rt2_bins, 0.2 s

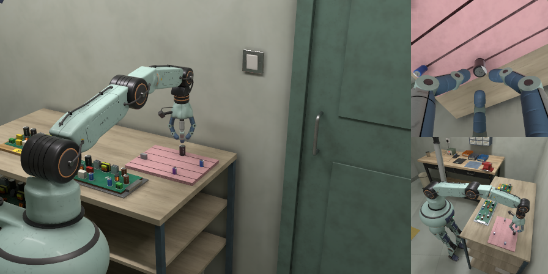R 697 17 91, -1 -1 -100, 86 50 -1, 31, tips 0 -24 146, 20 12 146, -20 12 146. Base. Camera -924 -955 918, 81 43 -40, 47 -88 1

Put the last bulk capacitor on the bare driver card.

0 128 128 115 128 128 128 200 128 128 128 128 128 128 128 128 128 128 128 128
